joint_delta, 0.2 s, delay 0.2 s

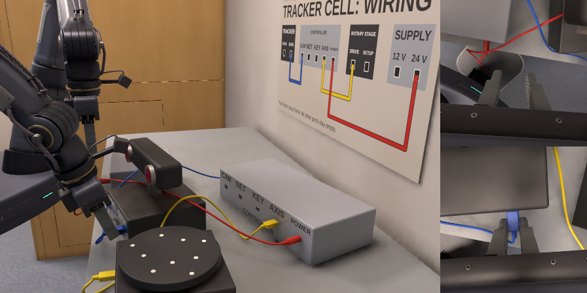R joints -19 35 -9 110 -4 23 -37, 478 -81 49, 22 26 -94, 77 -64 0, 15. L joints -36 18 0 116 -20 59 87, 332 62 153, 1 1 -100, 64 -77 0, 33. Torso joints 524. Base. Camera 900 -596 415, -35 89 -30, 93 36 0

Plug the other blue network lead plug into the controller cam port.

R499495500501499507500512 L502497499494501508494499 B500500500
